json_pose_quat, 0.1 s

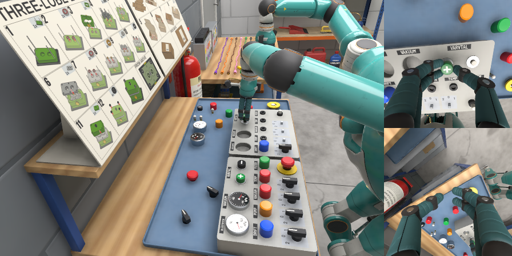R 408 -440 990, 1 0 -100, -86 50 -1, 16, tips 0 -17 146, 12 16 147, -12 16 147. L 476 -107 915, 7 -1 -100, -14 -99 0, 17, tips 0 18 145, 12 -17 147, -12 -16 147. Base. Camera 461 786 1435, 20 -82 -54, -98 -19 -8
{"right": {"position": [0.408, -0.440, 0.990], "rotation": [0.002, -0.499, 0.867, -0.003], "gripper": 0.016, "thumb": [0.000, -0.017, 0.146], "index": [0.012, 0.016, 0.147], "middle": [-0.012, 0.016, 0.147]}, "left": {"position": [0.476, -0.107, 0.915], "rotation": [0.002, 0.997, -0.071, 0.033], "gripper": 0.017, "thumb": [0.000, 0.018, 0.145], "index": [0.012, -0.017, 0.147], "middle": [-0.012, -0.016, 0.147]}, "base": [0.000, 0.000, 0.000]}

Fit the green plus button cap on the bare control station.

{"left": {"position": [0.476, -0.107, 0.914], "rotation": [0.003, 0.997, -0.071, 0.033], "gripper": 0.002, "thumb": [0.000, 0.012, 0.144], "index": [0.012, -0.012, 0.146], "middle": [-0.012, -0.012, 0.145]}}
